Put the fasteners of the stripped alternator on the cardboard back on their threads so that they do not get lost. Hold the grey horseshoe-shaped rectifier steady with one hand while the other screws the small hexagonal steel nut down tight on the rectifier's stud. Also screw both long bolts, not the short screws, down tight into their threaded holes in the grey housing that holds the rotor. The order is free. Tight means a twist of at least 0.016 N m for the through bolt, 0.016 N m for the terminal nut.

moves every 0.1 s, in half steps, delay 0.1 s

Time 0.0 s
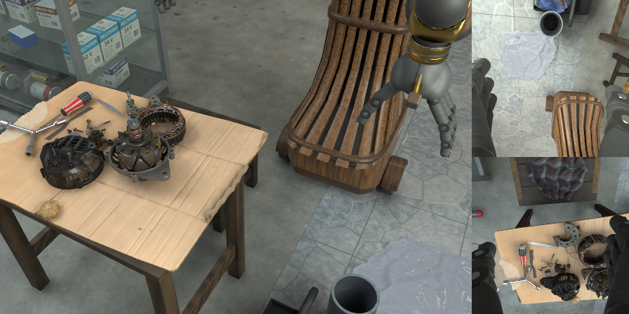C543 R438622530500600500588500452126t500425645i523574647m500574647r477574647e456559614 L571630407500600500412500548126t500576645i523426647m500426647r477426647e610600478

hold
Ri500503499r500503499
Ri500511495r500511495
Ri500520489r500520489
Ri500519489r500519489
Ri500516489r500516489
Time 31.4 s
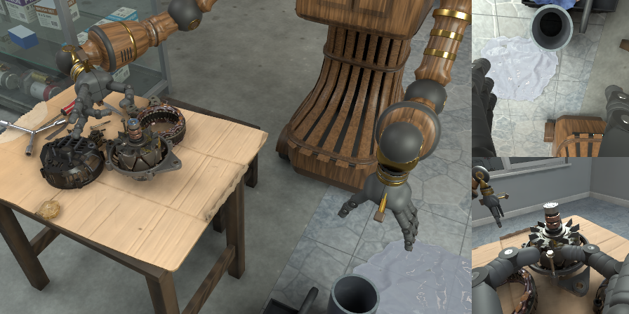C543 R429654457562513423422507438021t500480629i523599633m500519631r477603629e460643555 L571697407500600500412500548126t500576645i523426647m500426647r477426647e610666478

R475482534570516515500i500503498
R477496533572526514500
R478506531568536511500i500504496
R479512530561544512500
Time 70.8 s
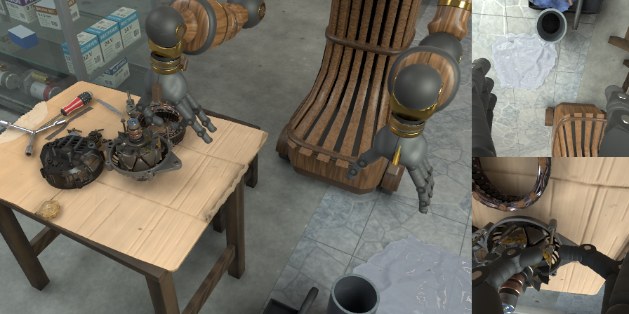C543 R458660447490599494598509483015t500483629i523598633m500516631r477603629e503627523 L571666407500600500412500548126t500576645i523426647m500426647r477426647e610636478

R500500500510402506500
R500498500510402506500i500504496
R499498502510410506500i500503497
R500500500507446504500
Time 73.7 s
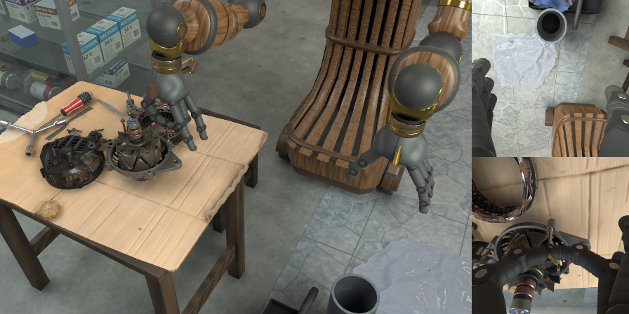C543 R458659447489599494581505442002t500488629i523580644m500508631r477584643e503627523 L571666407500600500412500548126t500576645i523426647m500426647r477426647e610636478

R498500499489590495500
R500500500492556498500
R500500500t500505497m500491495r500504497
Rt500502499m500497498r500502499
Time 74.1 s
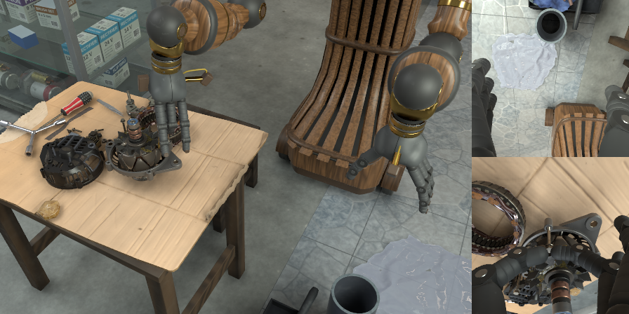C543 R458659447489599494532498405002t500489629i523577645m500508631r477584643e503627523 L571666407500600500412500548126t500576645i523426647m500426647r477426647e610636478

R500500500500500500500t500499500m500501500r500501500
Rt500498500m500502500
Rt500496500m500504500
Rt500495500m500505500
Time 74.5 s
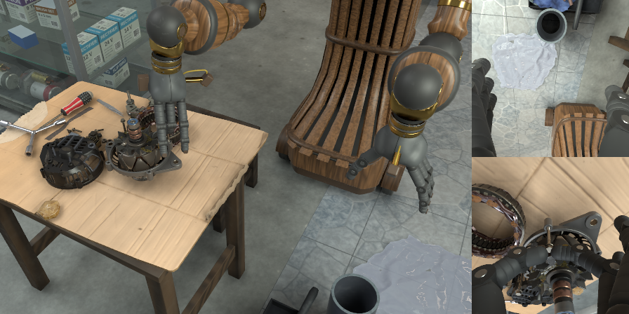C543 R458659447489599494531497405003t500488629i523577645m500509631r477584643e503627523 L571666407500600500412500548126t500576645i523426647m500426647r477426647e610636478

Rt500495500i500511494m500507500r500509494
Ri500514493r500513491
Ri500518490r500512491
Rm500501499r500510492
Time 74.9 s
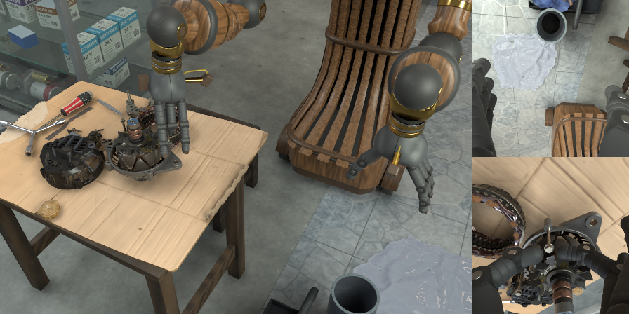C543 R458660447489599494531497405015t500483629i523586641m500515631r477591639e503627523 L571666407500600500412500548126t500576645i523426647m500426647r477426647e610636478

R500500500502494501500i500510492r500507494
R500500500506458501500r500505496
R502498501510420504500
R501498503510406506500i500504496r500501499
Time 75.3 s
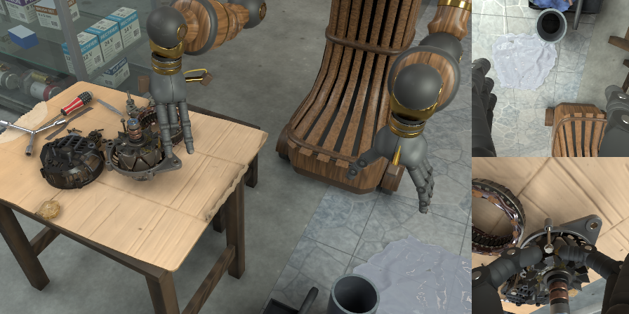C543 R458660447489599494544500410016t500482629i523599633m500516631r477601630e503627523 L571666407500600500412500548126t500576645i523426647m500426647r477426647e610636478

R501500503510402506500i500504496
R500500500510402506500r500501499
R500498500510402506500
R502498501510402506500
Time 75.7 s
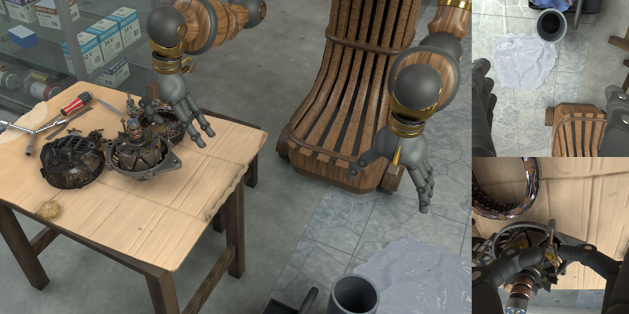C543 R458660447489599494593508464017t500482629i523598633m500516630r477600631e503627523 L571666407500600500412500548126t500576645i523426647m500426647r477426647e610636478

R501500503511402505500i500504496
R499500502513402506500
R500498500510404506500
R500498500509410505500
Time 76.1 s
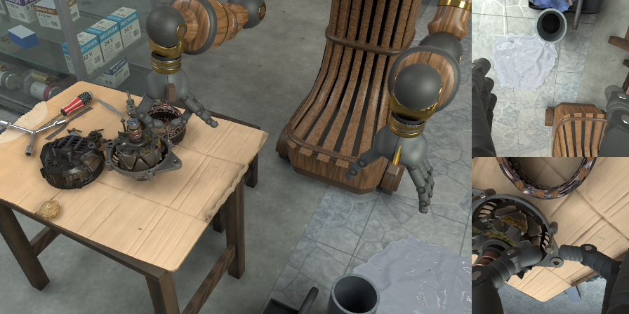C543 R458660448489599494591512539017t500482629i523598633m500516630r477601630e503627523 L571666407500600500412500548126t500576645i523426647m500426647r477426647e610636478

R499500502507444504500i500504496
hold
R500498500500498500500
R500498500
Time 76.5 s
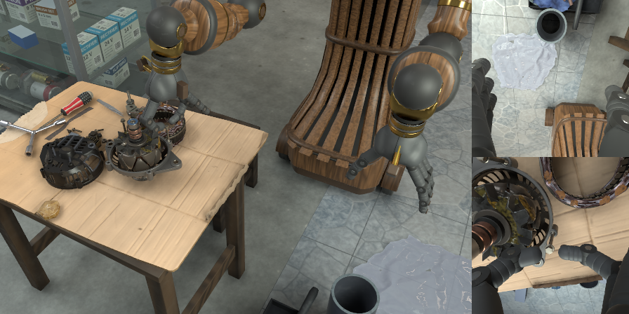C543 R458660448489599494566511574017t500482629i523598634m500516630r477601630e503627523 L571666407500600500412500548126t500576645i523426647m500426647r477426647e610636478

Ri500504496
hold
Rt500504500i500505495m500496500r500501499
Rt500505500m500495500
Rt500505500m500495500
Rt500504500m500495500
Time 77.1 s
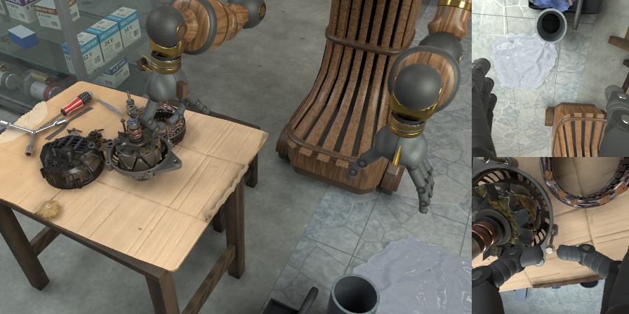C543 R458660448489599494566512574011t500484629i523598634m500513631r477601631e503627523 L571666407500600500412500548126t500576645i523426647m500426647r477426647e610636478

Rt500504500m500495500
Rt500504500m500495500
Rt500504499m500495500
Rt500500499m500498499
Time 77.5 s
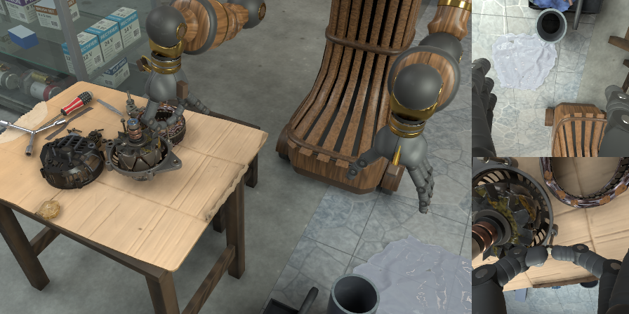C543 R458660448489599494566512574002t500488630i523598633m500508631r477601631e503627523 L571666407500600500412500548126t500576645i523426647m500426647r477426647e610636478

Rt500503497i500503497m500494496r500500499
Ri500501500m500493495r500497502
R501498498498506499500t500505497i500498501m500492496r500496503
R501498498495540497500t500506497i500497502m500491495r500497503
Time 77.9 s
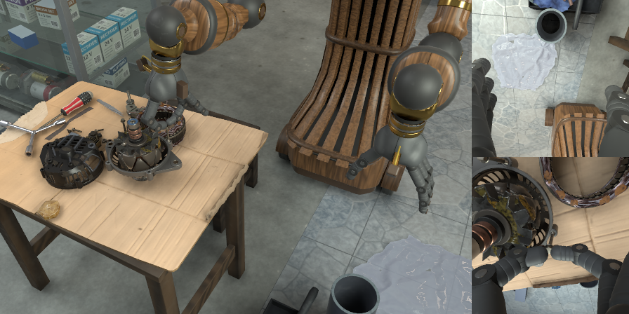C543 R458660448489599494567512574002t500488629i523597634m500508631r477596635e503627523 L571666407500600500412500548126t500576645i523426647m500426647r477426647e610636478

R500498500491578495500t500506496i500494505r500498501
R500500500489596495500t500507496i500493504m500490494r500498501
R500500500489598495500i500493504m500489493r500496502
R500500500490598494500i500494504r500493504
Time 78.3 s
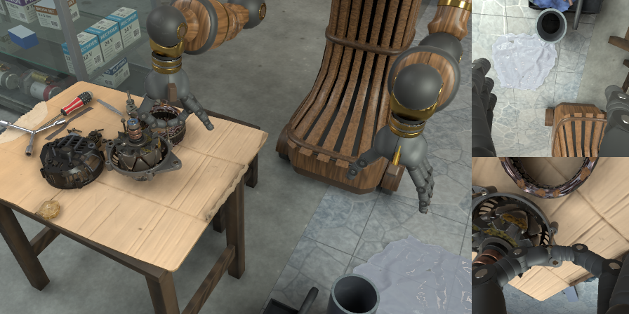C543 R458660448489599494597512523002t500488630i523590639m500508631r477592638e503627523 L571666407500600500412500548126t500576645i523426647m500426647r477426647e610636478

R498500499490598494500i500493504r500493504
R498500499490598494500i500493504r500493504
R498500499490598494500r500493504
R498500499490598494500i500496502r500494503
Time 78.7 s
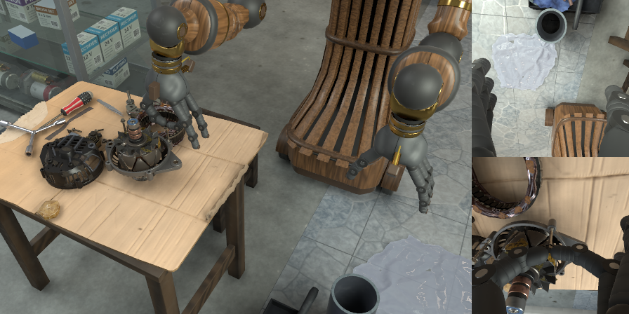C543 R458659447489599494586507450002t500489630i523582643m500508631r477583642e503627523 L571666407500600500412500548126t500576645i523426647m500426647r477426647e610636478

R498500499488598493500
R498500499489590495500
R500500500495554497500
R500500500498518499500t500505497i500499500m500491495r500499500
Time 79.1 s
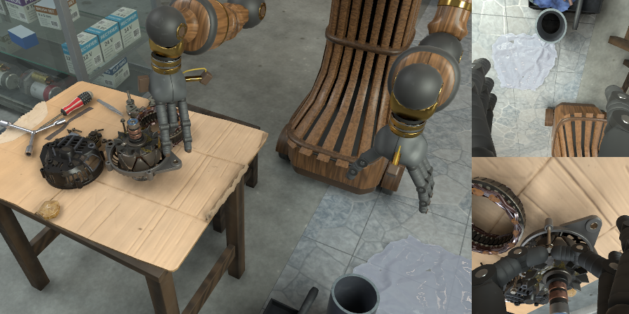C543 R458659447489599494535498406002t500489629i523579645m500508631r477579645e503627523 L571666407500600500412500548126t500576645i523426647m500426647r477426647e610636478

Rt500502499m500497498
Rt500499500i500501500m500501500r500501500
Rt500498500m500502500
Rt500496500m500504500
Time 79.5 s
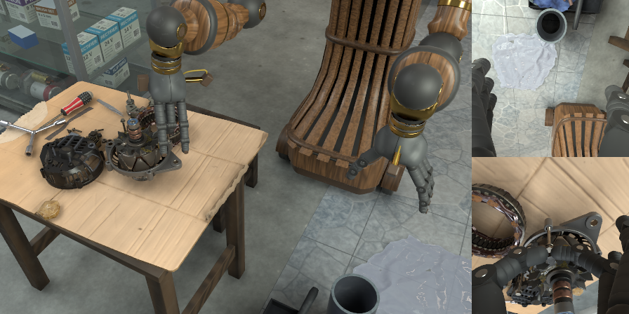C543 R458659447489599494532498405002t500488629i523580645m500508631r477579645e503627523 L571666407500600500412500548126t500576645i523426647m500426647r477426647e610636478

Rt500494500i500502499m500507500r500503499
Ri500511493m500506500r500512493
Ri500513492r500516490
Ri500513491r500515490
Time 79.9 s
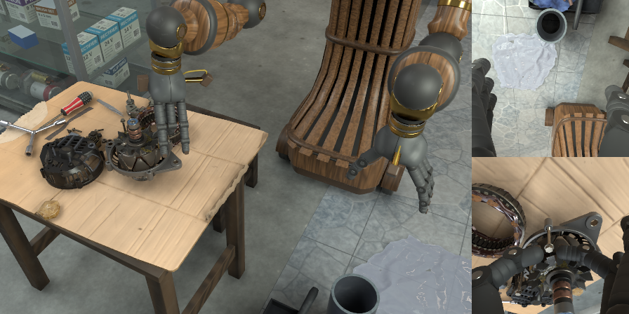C543 R458660447489599494532498405014t500483629i523586641m500515631r477586641e503627523 L571666407500600500412500548126t500576645i523426647m500426647r477426647e610636478

Ri500512491r500511492
R500498500500494500500i500510493r500507494
R500500500503458502500
R502500501509422505500i500503497r500503497
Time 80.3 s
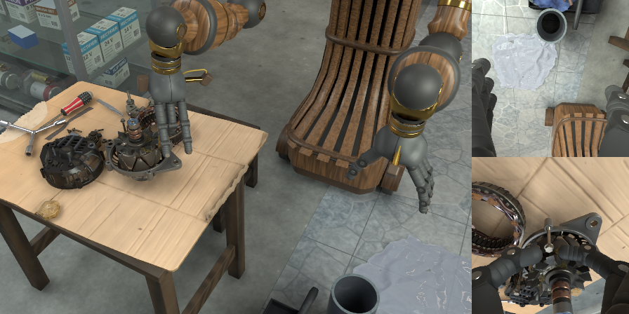C543 R458659447489599494538498407016t500482629i523600631m500516631r477600632e503627523 L571666407500600500412500548126t500576645i523426647m500426647r477426647e610636478

R502500501510406506500i500501499r500504496
R502498501510402506500r500504496
R499498502510402506500m500500499
R499500502511402505500
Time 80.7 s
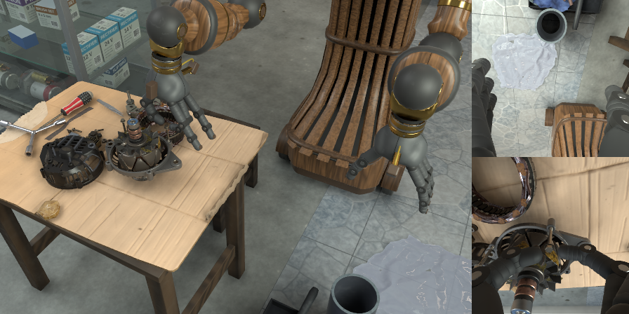C543 R458660447489599494589507456016t500482629i523602629m500516631r477599632e503627523 L571666407500600500412500548126t500576645i523426647m500426647r477426647e610636478

R500500500512402507500
R502498501510402506500
R502498501510402506500
R499500502510402506500
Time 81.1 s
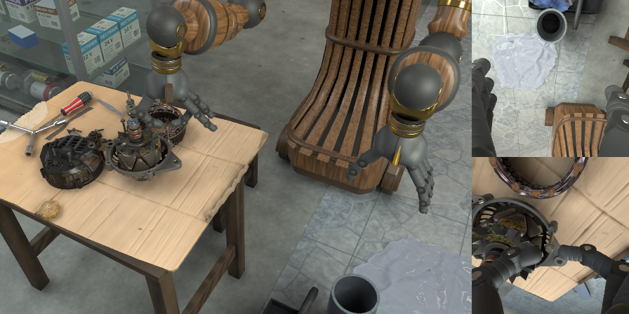C543 R458660448489599494595512530016t500482629i523602629m500516630r477599632e503627523 L571667407500600500412500548126t500576645i523426647m500426647r477426647e610636478

R499500502510410506500
R500498500507446504500
R500498500502482501500
hold
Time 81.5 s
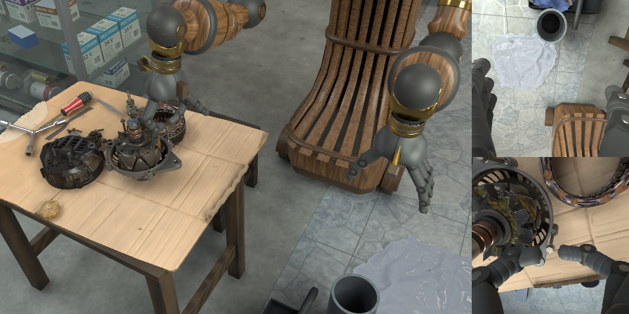C543 R458660448489599494566512574016t500482629i523602629m500516630r477599632e503627523 L571666407500600500412500548126t500576645i523426647m500426647r477426647e610636478

hold
R502500501
Rt500505499m500496500r500504497
Rm500495500
Rt500505500
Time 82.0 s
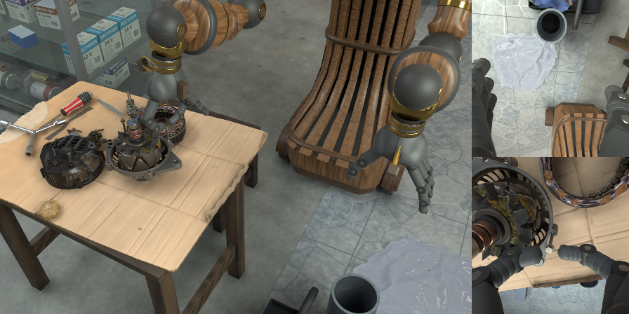C543 R458660448489599494566512574014t500483629i523602629m500515630r477600632e503627524 L571666407500600500412500548126t500576645i523426647m500426647r477426647e610636478

Rt500504500m500495500
Rt500503500m500495500
Rt500504500m500495500
Rt500504500m500495500
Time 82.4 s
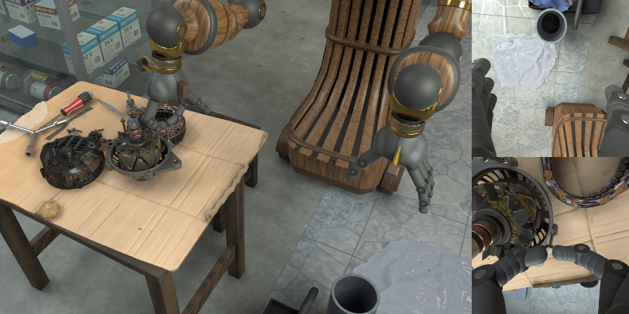C543 R458660448489599494566512574003t500488629i523602629m500509630r477603629e503627524 L571666407500600500412500548126t500576645i523426647m500426647r477426647e610636478

Rt500501499m500498499r500499500
Rt500503497i500496503m500494496r500497503
Rt500505495i500494505m500490493r500494505
R500500500500506500500i500494505r500494505
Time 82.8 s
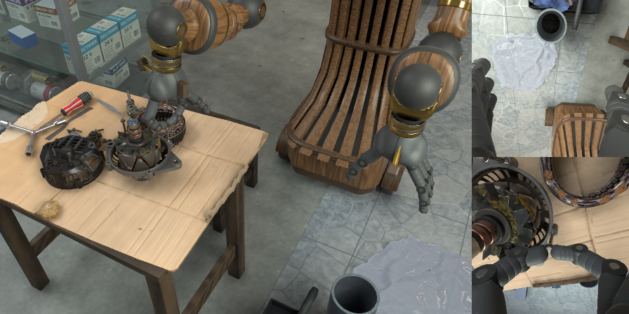C543 R458660448489599494566512574002t500488630i523601630m500508631r477601630e503627524 L571666407500600500412500548126t500576645i523426647m500426647r477426647e610636478

R500500500497542498500t500507496i500494505m500489494r500494505
R501500498491580495500i500494505r500494505
R501500498490596494500i500493505r500493505
R500500500490598494500i500493504r500494504
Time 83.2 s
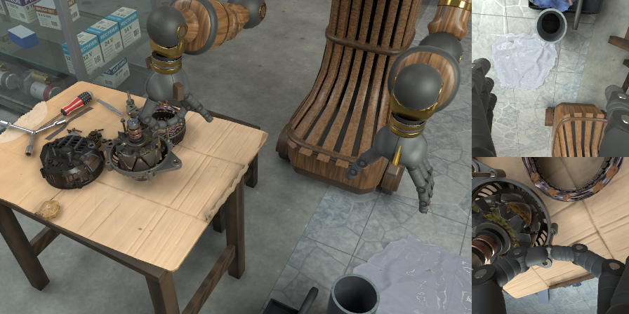C543 R458660448489599494586512549002t500488629i523594636m500508631r477595636e503627523 L571666407500600500412500548126t500576645i523426647m500426647r477426647e610636478

R500500500490598494500i500493504
R498500499490598494500i500493504r500496503
R498500499490596494500i500493504r500495503
R500500500489596495500i500494503r500497502
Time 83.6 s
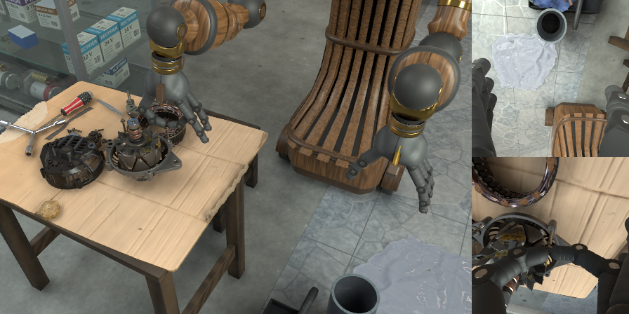C543 R458660447490599494597509476002t500488629i523586641m500508631r477589640e503627523 L571666407500600500412500548126t500576645i523426647m500426647r477426647e610636478

R500500500489598495500i500496502m500489493r500500499
R500500500490598494500i500497501r500500499
R498500499490592494500i500497501r500499501
R500500500495556497500r500495503
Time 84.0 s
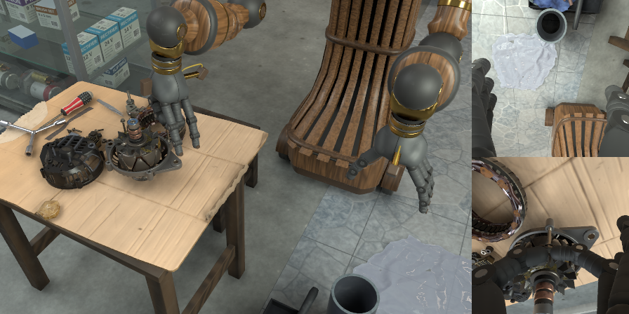C543 R458660447489599494554501416002t500488629i523580644m500508631r477585642e503627523 L571666407500600500412500548126t500576645i523426647m500426647r477426647e610636478

R500500500498518499500t500505497m500492495r500495502
Rt500502499i500501500m500497498r500499500
Rt500499500m500501500r500504497
Rt500497500m500502500r500504498
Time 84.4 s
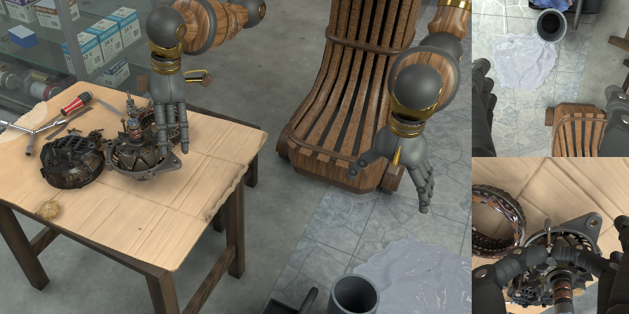C543 R458660447489599495531498405002t500488629i523578645m500508631r477581644e503626523 L571666407500600500412500548126t500576645i523426647m500426647r477426647e610636478

Rt500496500m500504500
Rt500495500m500505500
Rt500496500i500512494m500507500r500509495
Ri500516490r500512492
